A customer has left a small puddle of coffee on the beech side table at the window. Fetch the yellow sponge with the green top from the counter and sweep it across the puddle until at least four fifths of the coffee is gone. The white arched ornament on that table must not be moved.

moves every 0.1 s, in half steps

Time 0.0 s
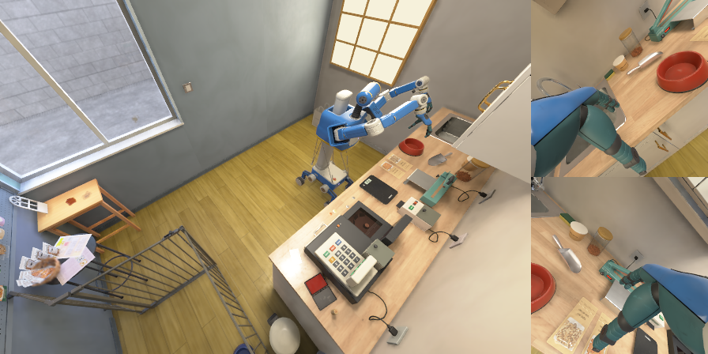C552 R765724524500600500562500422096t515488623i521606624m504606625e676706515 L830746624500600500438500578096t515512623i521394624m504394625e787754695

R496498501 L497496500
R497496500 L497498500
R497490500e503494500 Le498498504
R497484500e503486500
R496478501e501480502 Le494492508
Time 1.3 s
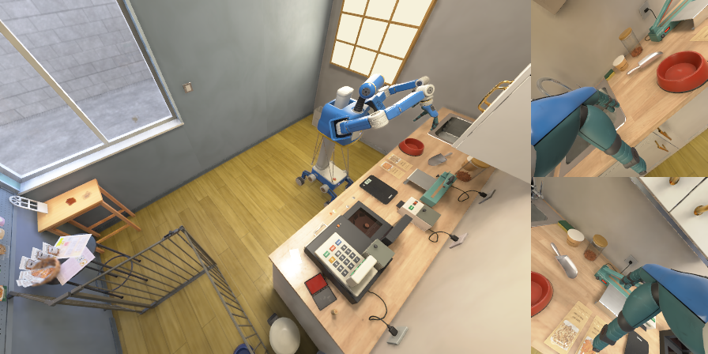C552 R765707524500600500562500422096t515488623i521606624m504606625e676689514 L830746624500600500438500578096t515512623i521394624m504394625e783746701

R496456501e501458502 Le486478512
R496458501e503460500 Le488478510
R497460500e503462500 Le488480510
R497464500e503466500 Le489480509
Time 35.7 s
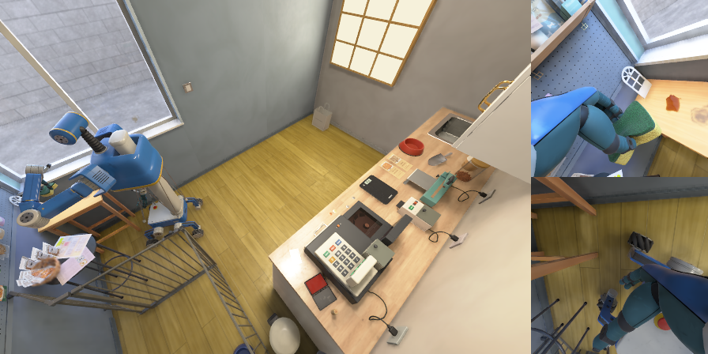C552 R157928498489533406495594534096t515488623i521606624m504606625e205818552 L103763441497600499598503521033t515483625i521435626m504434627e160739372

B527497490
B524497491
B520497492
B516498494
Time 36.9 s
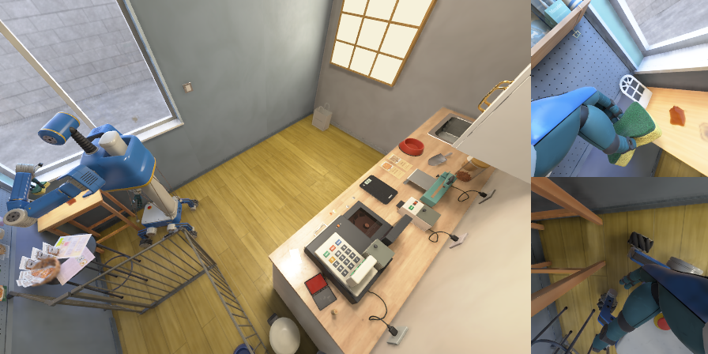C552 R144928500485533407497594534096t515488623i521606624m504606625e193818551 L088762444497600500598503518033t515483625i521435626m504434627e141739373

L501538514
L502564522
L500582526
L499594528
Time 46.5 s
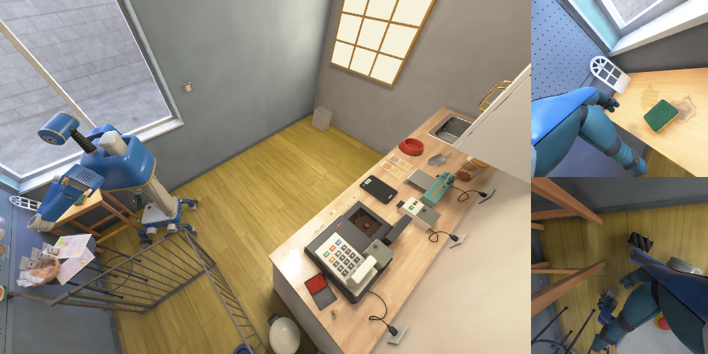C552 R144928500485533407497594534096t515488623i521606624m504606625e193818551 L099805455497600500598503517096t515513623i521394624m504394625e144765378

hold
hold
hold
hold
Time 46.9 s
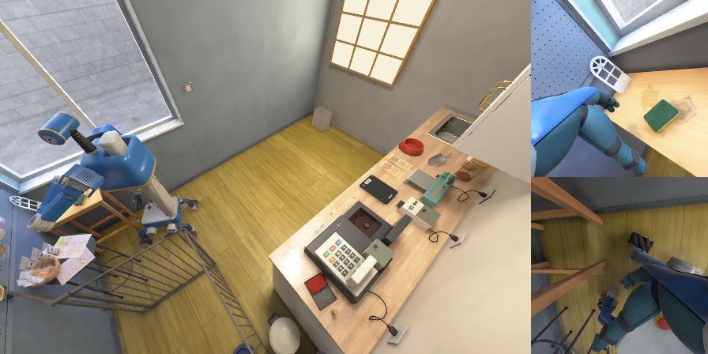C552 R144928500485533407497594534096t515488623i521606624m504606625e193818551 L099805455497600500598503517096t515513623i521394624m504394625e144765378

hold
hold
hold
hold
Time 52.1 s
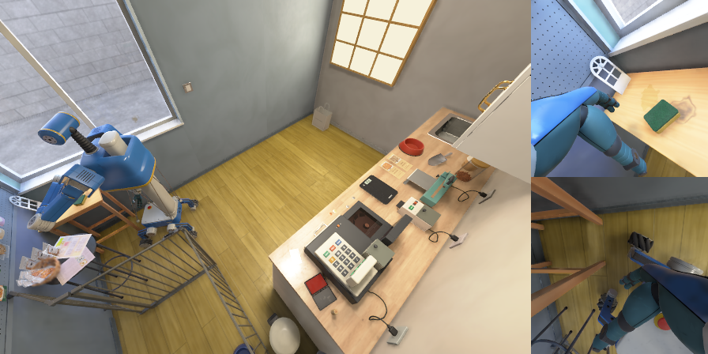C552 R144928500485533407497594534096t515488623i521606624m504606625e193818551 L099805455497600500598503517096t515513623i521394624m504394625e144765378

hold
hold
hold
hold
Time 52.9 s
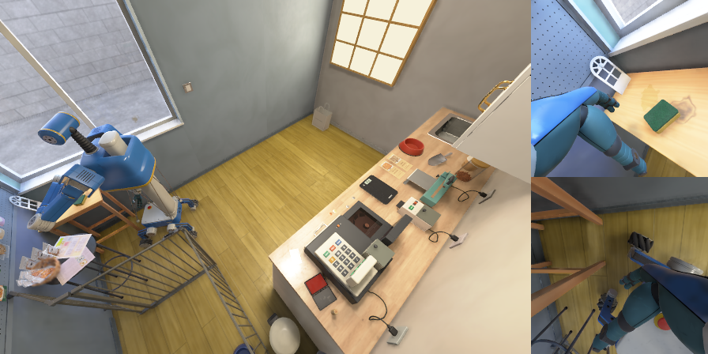C552 R144928500485533407497594534096t515488623i521606624m504606625e193818551 L099805455497600500598503517096t515513623i521394624m504394625e144765378

done
